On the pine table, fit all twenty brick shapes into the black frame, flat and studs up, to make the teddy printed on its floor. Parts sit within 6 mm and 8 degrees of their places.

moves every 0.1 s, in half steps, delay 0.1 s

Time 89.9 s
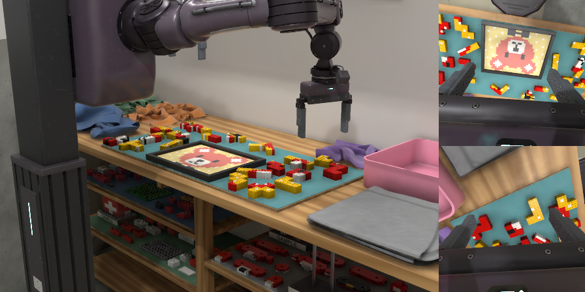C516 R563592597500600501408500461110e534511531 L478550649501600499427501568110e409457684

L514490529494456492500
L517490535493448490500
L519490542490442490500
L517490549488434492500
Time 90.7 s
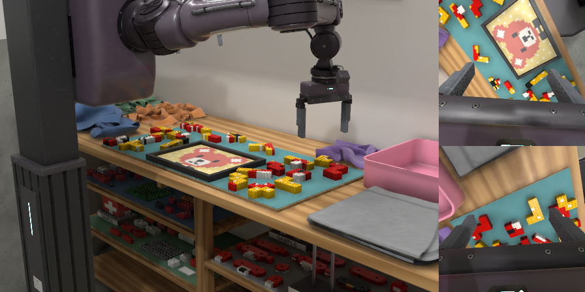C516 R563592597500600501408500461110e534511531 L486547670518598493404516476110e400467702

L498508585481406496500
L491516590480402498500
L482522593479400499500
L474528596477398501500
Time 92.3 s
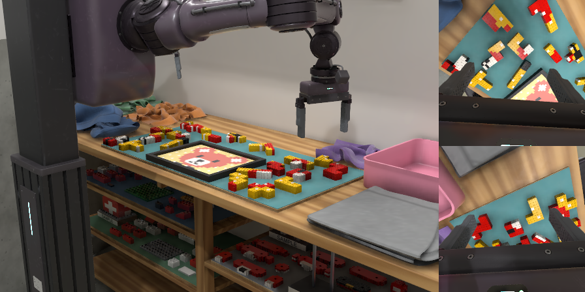C516 R562592598500600500408500461110e534511531 L446582737510599501599490503110e367506719

L441534516496450510500
L451528509498460509500
L459522506499468507500
L469514504499476504500
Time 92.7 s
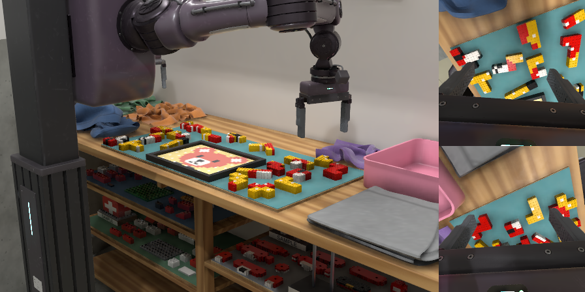C516 R562591598500600500408500461110e534511531 L434590740502600500593498538110e363510718

L479508502499486504500
L489504500500494503500
L499500499
hold
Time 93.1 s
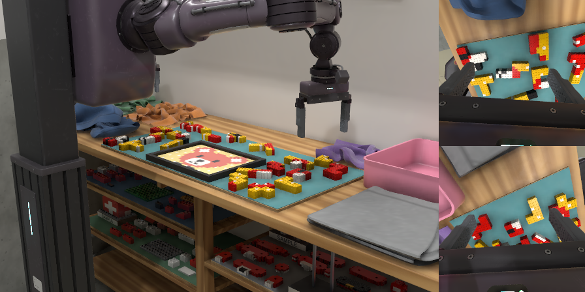C516 R562591598500600500408500461110e534511531 L430592741500600500588500547110e362511718

hold
hold
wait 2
L497498497
hold
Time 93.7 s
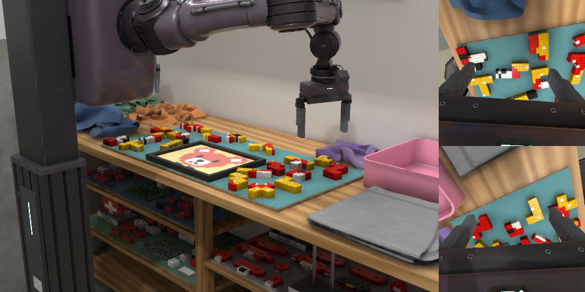C516 R562592598500600500408500461110e534511531 L430592741500600500588500547110e362511718

hold
hold
R495508514499496499460 L509508508500510500460
R493522534497494500460 L522520518500522500460
R492536558499490501460 L538536530500536500460
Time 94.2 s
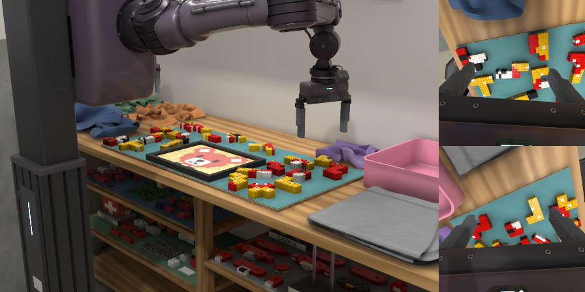C516 R562592599500600500408500460110e534510532 L431592741500600500590500544110e363510719

R489548577500486500500 L553550540500548500500
R484558591501484499460 L563558550500558500500
R481564600503482500466 L567562554501564499460
R481564603503482500500e520510617 L570564554501566499460
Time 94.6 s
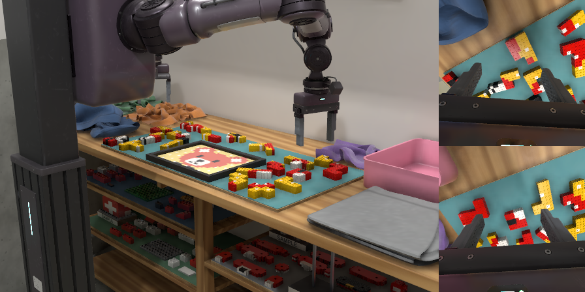C516 R560603615500600499413499452078e541508549 L442603750499600499600501510082e379509723

R483562601501482499500 L570562554501564499464e606540509
R484556594501482499500 L566554550500560497500e599550502
R483546583501486501500 L557546542500554497500e593546494
R487528561503490500500 L542526531503540497500e572536490
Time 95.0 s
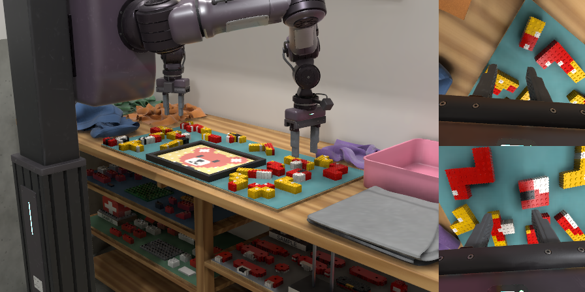C516 R556617638500600499420499440058e544512574 L458617762499600499592500462036e401516725

R492512539501492499500e495516547 L528510520501526499500e553524489
R495502517 L513500507501514499500
L503496500
R501494499
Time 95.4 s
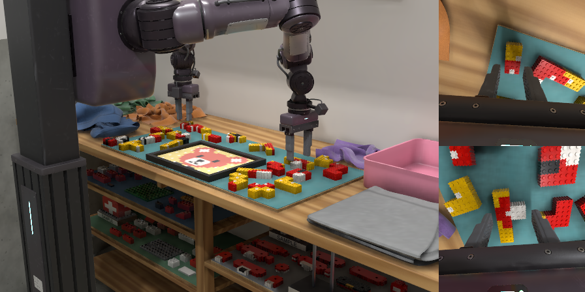C516 R554622648500600499424499435058e542515584 L465621768500600500581499442034e412521723

hold
hold
hold
R501500496
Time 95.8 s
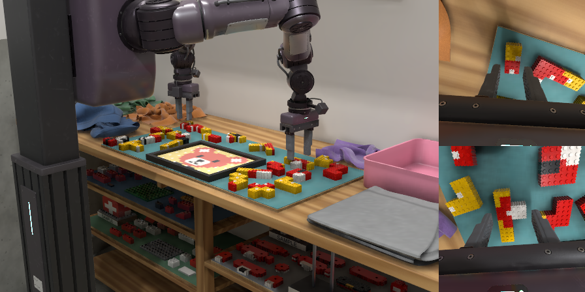C516 R554622648500600499424500435058e542515584 L465621768501600500581499442034e412521723

L498498496
R500500494
hold
R500498497
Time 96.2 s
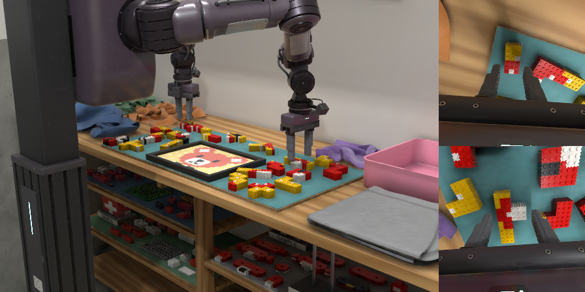C516 R555622648500600499424500435058e543515584 L465621768501600500581499442034e412521723

hold
L497502497
L498508496
L498514496501498501500
L497518497
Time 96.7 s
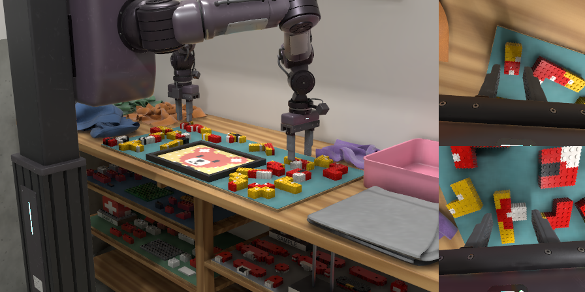C516 R555622648500600499424500435058e543515584 L465623768500600500582500442034e412521723

L499516499500500500500
L499512499
L498508496
hold
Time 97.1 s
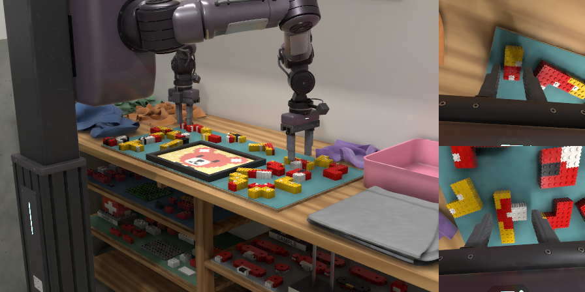C516 R555622648500600499424500435058e543515584 L465627768500600500582500442034e414524723

L497500497500500500466
hold
hold
hold
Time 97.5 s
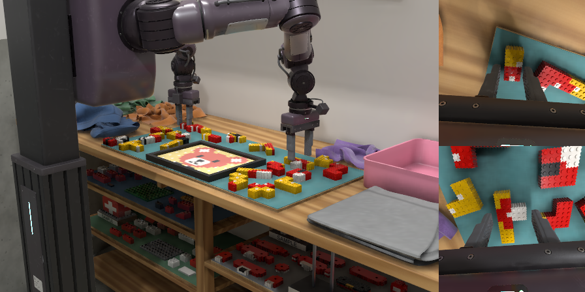C516 R555622648500600499424500435058e543515584 L465627768500600500582500442034e414524723

hold
hold
hold
hold
L498490496
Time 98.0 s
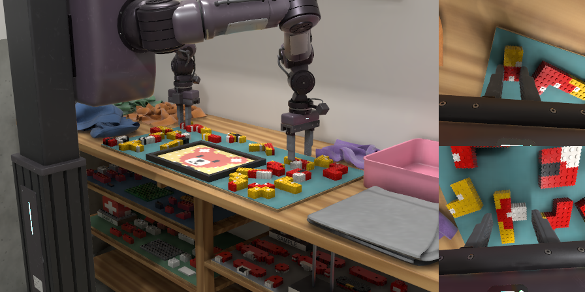C516 R555622648500600499424500435058e543515584 L465627768500600500582500442022e414524723

L498476496
L498464496
L500458492500498500500
L501458479500490500500
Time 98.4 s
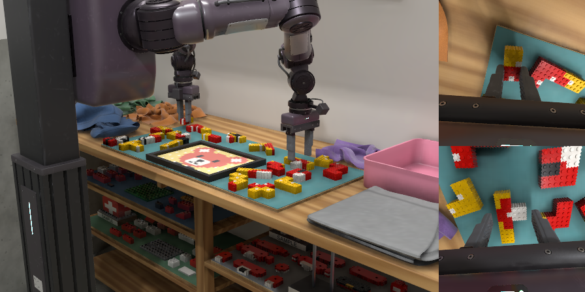C516 R555622648500600499424500435058e543515584 L465620767500600500582500443022e411520723

L508466456500478500500
L514476429500464500500
L519486403500450500500
L522492387500442500500
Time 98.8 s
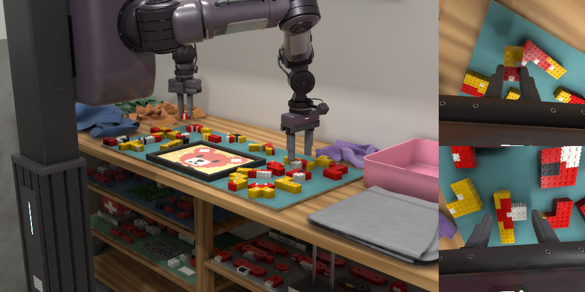C516 R555622648500600499424500435058e543515584 L469615753500600500594500467022e404518725

L524498383499440501500
L524500383499440501500e511510500
L527498383500440500500e525494496
L525498384500438500500e532496494
